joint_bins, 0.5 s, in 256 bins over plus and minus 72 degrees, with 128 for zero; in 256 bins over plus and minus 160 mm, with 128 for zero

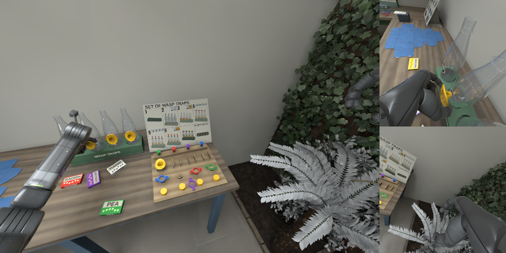R joints 126 79 -79 102 89 -100 26, 378 -440 481, 0 0 -100, 100 -8 0, 52, tips 15 13 124, 24 80 125, 7 80 125, -10 40 66, -21 39 59. L joints 42 42 -21 74 12 -84 125, 596 535 153, 66 -1 -75, 28 -92 26, 34, tips 14 -14 124, 15 -81 125, 7 -45 62, -10 -43 56, -22 -41 51. Torso joints 356. Base. Head 0 36. Camera 82 0 644, 81 0 -59, 0 -100 0

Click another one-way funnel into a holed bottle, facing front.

128 128 128 128 128 128 128 137 128 128 128 128 128 128 128 128 128 128 128 128 128 128 128 126 127 126 127 122 135 132 50 130 128 128 128 128 128 128 128 128 128 128 128 128 128 128 128 128 128 128 128 128
